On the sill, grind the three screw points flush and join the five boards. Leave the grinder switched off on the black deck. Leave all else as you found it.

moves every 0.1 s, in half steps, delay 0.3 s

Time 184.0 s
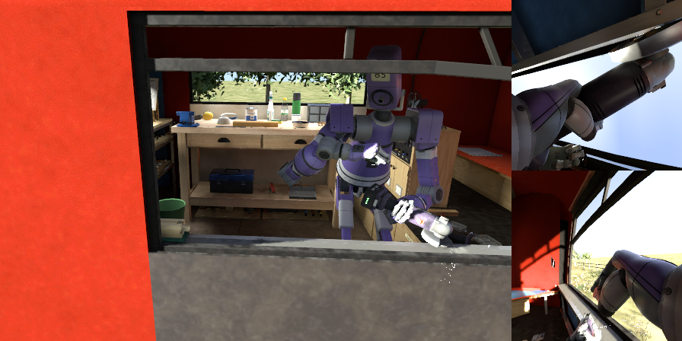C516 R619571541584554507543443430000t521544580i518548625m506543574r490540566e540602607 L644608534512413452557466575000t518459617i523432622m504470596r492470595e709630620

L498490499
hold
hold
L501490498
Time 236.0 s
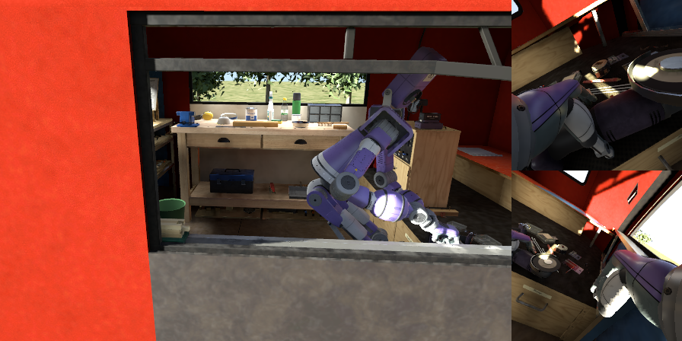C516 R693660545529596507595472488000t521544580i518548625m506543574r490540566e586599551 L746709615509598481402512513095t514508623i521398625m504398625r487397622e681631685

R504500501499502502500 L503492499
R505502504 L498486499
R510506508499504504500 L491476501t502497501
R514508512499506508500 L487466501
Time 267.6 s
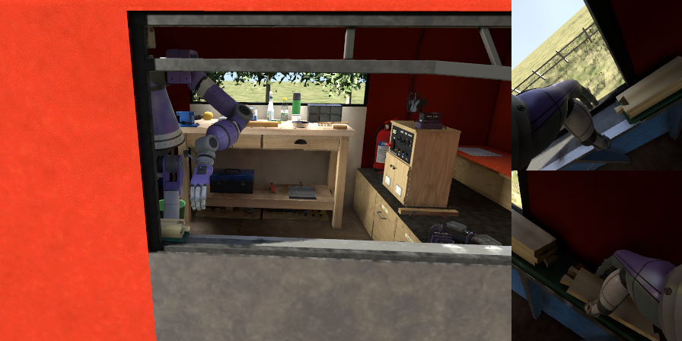C516 R352628530510599501504501400057t515514624i521583626m504589625r488582622e306567616 L448609532500600500506500600068t515494625i521411626m504412625r487411622e481542621

Ri500471494r500492499
Rt503539486
Rt503540486
hold
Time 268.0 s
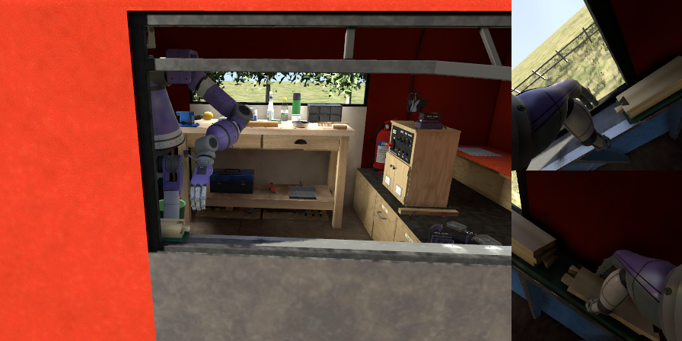C516 R352628530510599501504501400050t515518624i521583625m505584625r488583622e306567616 L448609532500600500506500600068t515494625i521411626m504412625r487411622e481542621

hold
R500476500 L491498501500508500500
R501450503 L479496504500518500500
R503436510500490500500 L463494507500534500500
R507438520500476500500e455484495 L451492508500546500500
R515458532501458498500 L444490510500550500500
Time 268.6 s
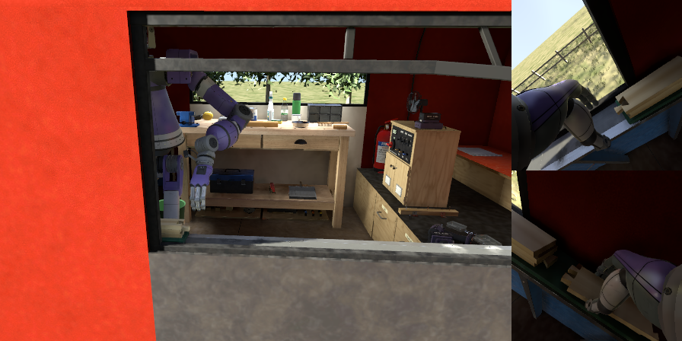C516 R352627530510599502504501400050t516518624i521583625m505583625r488582622e305567616 L447609532500600500508499600068t515494625i521411626m504412625r487411622e482542621

R520482542501444498500 L444492510500552500500
R521494549500436500500 L442492509499554502500
R521496549500436500500 L444490510501552503500
R521496549501436498500 L442490511502552501500
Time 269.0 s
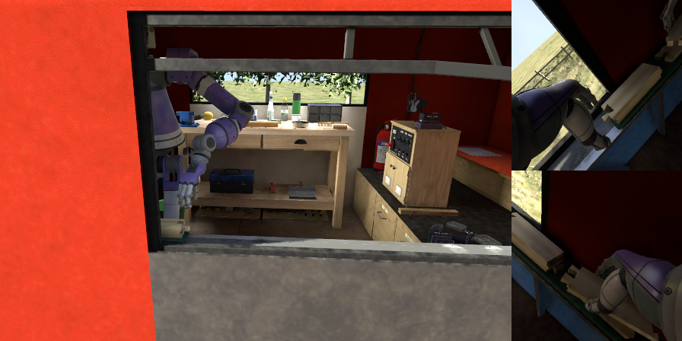C516 R354615534510599503521501402050t516518624i521583625m505583625r488582622e297564616 L437607534501600500537500593068t515494625i521411626m504412625r487411622e483538617

R523494550501438498500 L442490509502552501500
R523494550501436498500 L440490510499554502500
R523496550501436498500 L442492511499554502500
R521496549498436499500 L444492510502552501500
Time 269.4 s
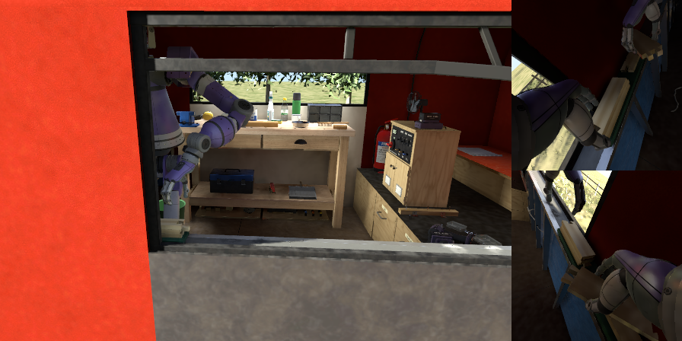C516 R359614545508599507563501422050t516518624i521583625m505583625r488582622e287558612 L425606536501600500570499571068t515494625i521411626m504412625r487411622e483536610

R522496548498438499500 L448490507502548501500
R520496542501446498500 L456492508500542500500
R516496536503456499500 L465494507500532500500
R512498524500468500500 L476496506500522500500
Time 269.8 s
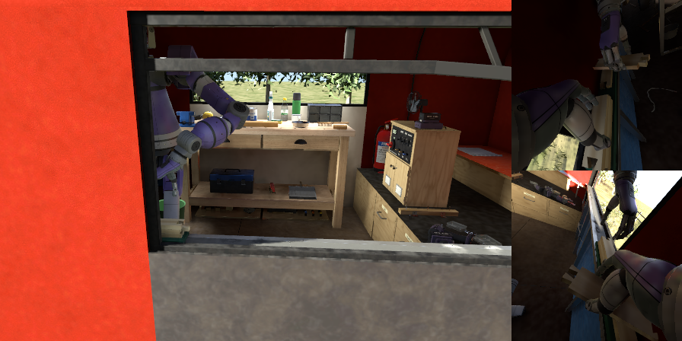C516 R363613556504600509591500459050t516518624i521583625m505583625r488582622e283553607 L413604538500600500592500538068t515494625i521411626m504412625r487411622e478538602

R509498515500480500500 L486498503500514500500
R504500506500490500500 L494500500
R501500503 L498500499
hold
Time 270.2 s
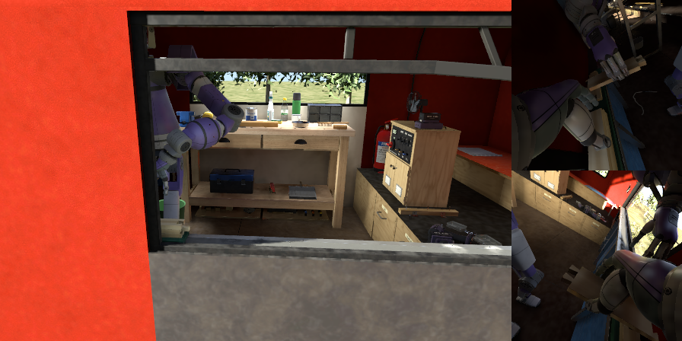C516 R367612564501599510600500492050t516518624i521583625m505583625r488582622e284551602 L405602539500600500599500514068t515494625i521411626m504412625r487411622e473540597

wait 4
L502502501
hold
hold
hold
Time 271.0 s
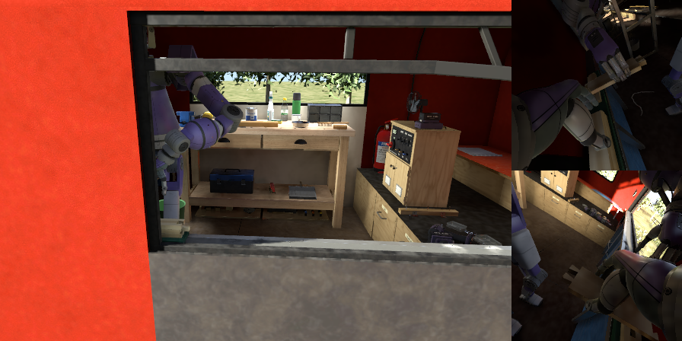C516 R367612565501599510600500496050t516518624i521583625m505583625r488582622e285551601 L404602539500600500599500512068t515494625i521411626m504412625r487411622e472540596

L478500502502504501500
L450500506504508501500
L419502508506512500500
L399502509508516501500
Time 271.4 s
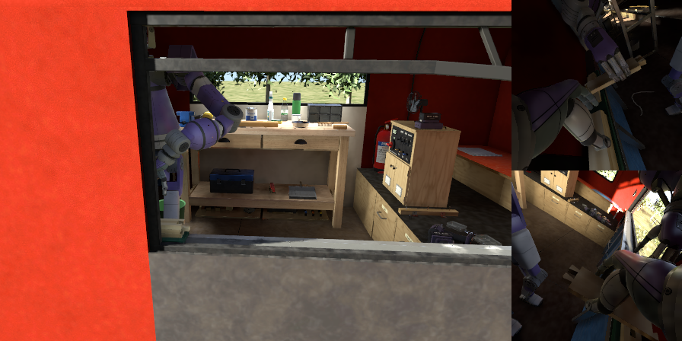C516 R367612565501599510600500496050t516518624i521583625m505583625r488582622e285551601 L404603539500600500599500511068t515494625i521411626m504412625r487411622e472540596

Rt502540485i499472494m500493499r501492499 L389502509510518502500
L390502510510516502500
L409508511506514500500
L429518515504510500500
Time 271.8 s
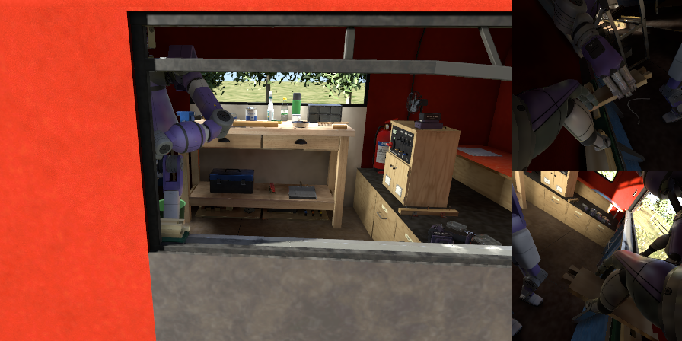C516 R367612565500599510600500496050t516518624i521583625m505583625r488582622e285551601 L385603541499600505600501501068t515494625i521411626m504412625r487411622e462545590

L462530515504506501500
L486536514
L497530512
L501520507
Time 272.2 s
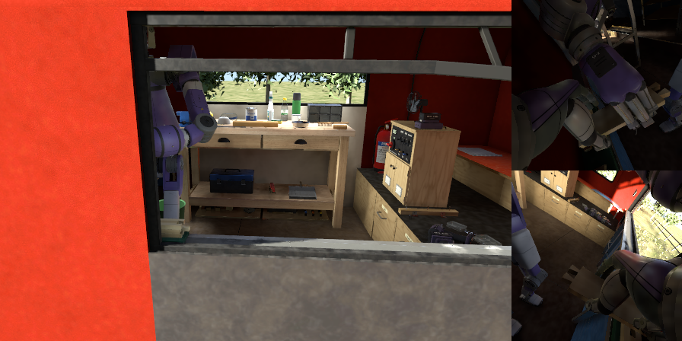C516 R367612565500599510600500496050t515518624i521583625m505583625r488582622e285551601 L368606544500599511600501492068t515494625i521411626m504412625r487411622e447549582

L501510503
hold
hold
hold
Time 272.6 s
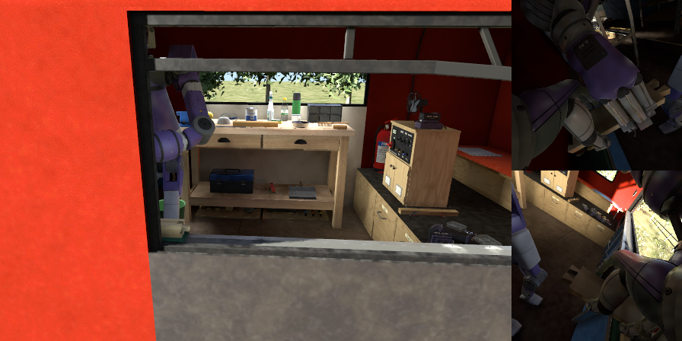C516 R367612565501599510600500496050t515518624i521583625m505583625r488582622e285551601 L367612546499599511600501491068t515494625i521411626m504412625r487411622e444551584

Lt500496500i500504500m500505500r500505500
hold
Lt500496500i500504500m500505500r500505500
Lt500496500i500505500m500505500r500505500
Lt500496500m500505500r500505500
Lt500496500i500505500m500505500r500505500
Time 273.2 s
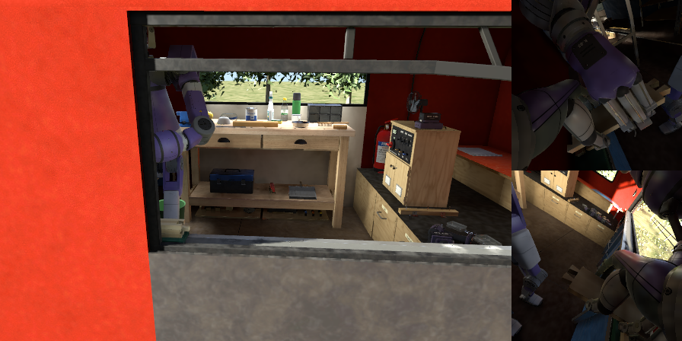C516 R367612565501599510600500496050t515518624i521583625m505583625r488582622e285551601 L367612546499599511600502492062t515492625i521414626m504415625r487415622e444551584

Lt500496500i500505500m500499500r500505500
Lt500501500i501500500m500501500r500505500
Lt501488499i500505499m500504499r500501500
Lt501476496i500512498m500508498r500503499
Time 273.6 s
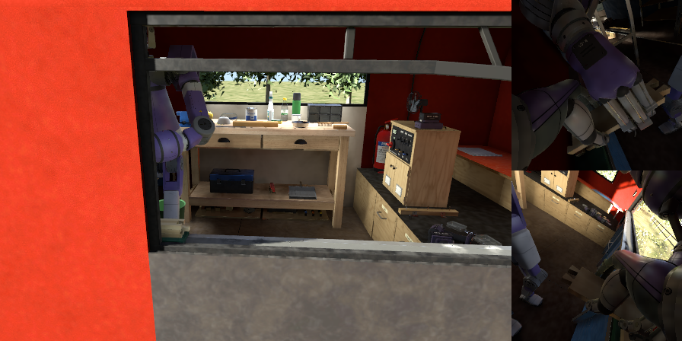C516 R367612565501599510600500496050t515518624i521583625m505583625r488583622e285551601 L367612546499599511600502492054t515488625i521419626m504420625r487420622e444551584

Lt502467492i499517497m500509498r501504499
Lt502468493
Lt502467492i499519497m501511498
Lt502468492
hold
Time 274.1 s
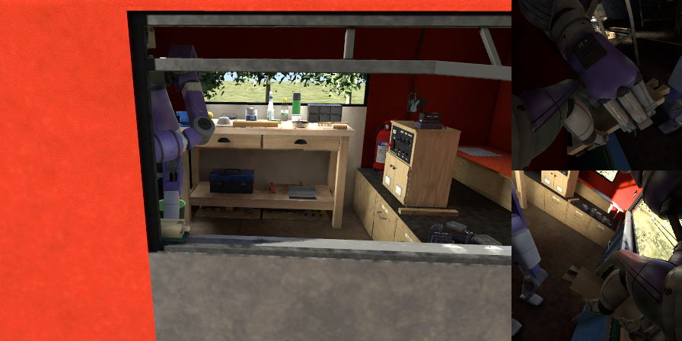C516 R367612565500599510600500496050t514518624i521583625m505583625r488583622e285551601 L367612546499599511600502491050t515486624i521421625m504421625r488421622e444551584

Lm500511498
hold
Rt501521496i499486499m500496500r500496500
Rt500501500i500500501m500499500r500499500
Rt500499500i500501500m500501500r500501500
Rt500499500i500501500m500502500r500502500
Rt500499500i500502500m500503500r500503500
Rt500499500i500503500m500503500r500503500
Rt501489500i500508500m500508500r500508500
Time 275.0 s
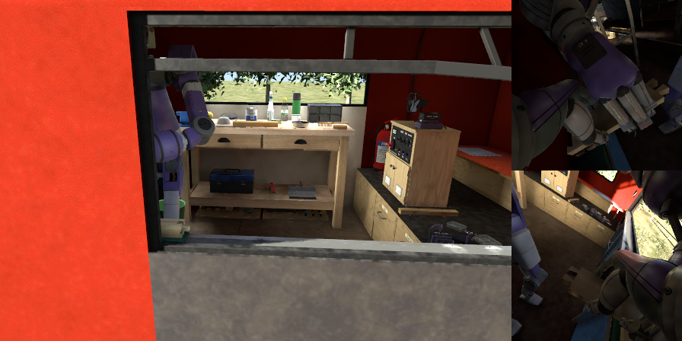C516 R367612565501599510600500496053t514516624i521584626m505584625r488584622e285551601 L367612546499599511600502491050t515486624i521421625m504421625r488421622e444551584

Ri500506500r500506500 L500500500
Rt501492500i500503500m500503500r500503500
Rt500498500i500498500m500498500r500498500
R499496502i500497500m500496500
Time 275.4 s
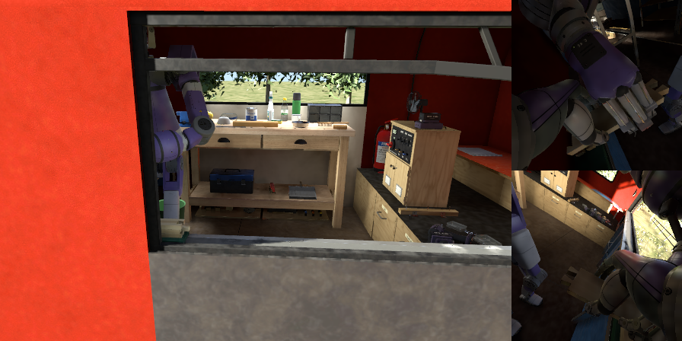C516 R367612565501600510600500496061t514512625i521588626m505589625r488588622e285551601 L367612546499599511600502491050t515486624i521421625m504421625r488421621e444551584

R500488506
R496478509r499499500
R492468514
R474466516
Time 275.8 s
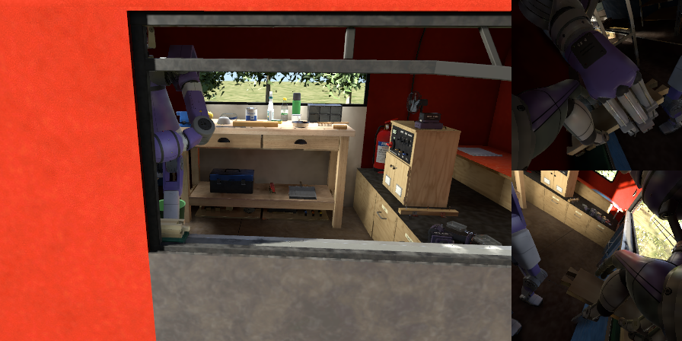C516 R367612565501599510600500496070t515505625i521590626m504590625r488590622e285551602 L367612546499599511600502492050t516486624i521421625m504421625r488421621e444551584

R445472514
R418480512
R401484510
R403488506
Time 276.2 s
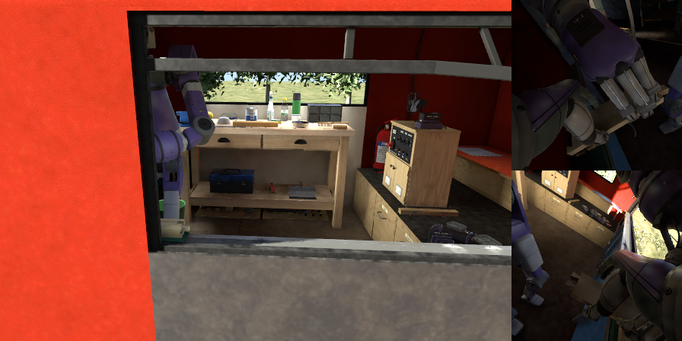C516 R365606568500600510600500496069t515505625i521589626m505589625r487589622e280549603 L367612546499599511600502492050t516486624i521421625m504421625r488421621e444551584

R416492505
R438494505
R460494503
R478496500
